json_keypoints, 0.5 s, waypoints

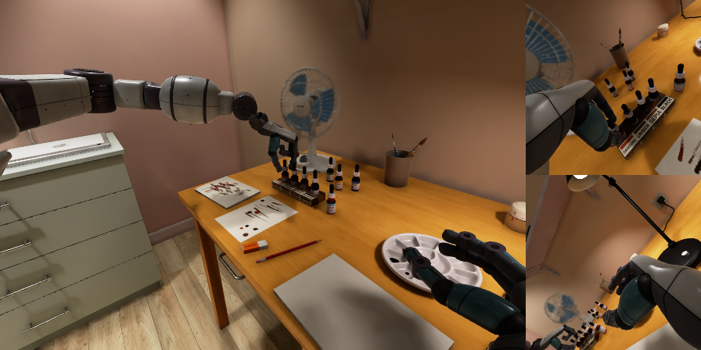R 659 -161 145, 34 94 -1, 94 -34 2, 46, tips 21 24 153, 34 91 155, 9 91 154. L 817 373 84, -2 -10 -99, -95 30 -2, 13, tips 22 -33 154, 23 -77 155, 9 -55 79. Base. Camera 306 -256 410, 50 77 -40, 82 -57 -7
{"right": {"points": [618.5, -273.7, 146.3, 628.2, -149.6, 144.6, 690.4, -172.1, 145.7], "thumb": [20.9, 24.5, 153.5], "index": [33.8, 91.1, 154.7], "middle": [9.0, 91.0, 154.3]}, "left": {"points": [818.8, 385.4, 202.9, 801.3, 378.5, 83.3, 832.6, 368.5, 83.8], "thumb": [21.6, -32.8, 153.5], "index": [23.5, -76.7, 155.0], "middle": [9.1, -55.5, 79.3]}, "base": [0.0, 0.0, 0.000]}

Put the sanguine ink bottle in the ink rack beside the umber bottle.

{"right": {"points": [617.3, -273.3, 147.0, 627.8, -149.3, 145.2, 690.3, -172.5, 146.1], "thumb": [21.1, 24.0, 153.5], "index": [33.4, 91.7, 154.7], "middle": [9.0, 91.1, 154.2]}, "left": {"points": [800.3, 398.4, 244.8, 777.3, 382.6, 126.1, 819.9, 374.3, 126.8], "thumb": [21.6, -25.8, 153.5], "index": [22.1, -88.8, 155.0], "middle": [8.1, -54.4, 90.7]}, "base": [0.3, -0.4, -0.001]}
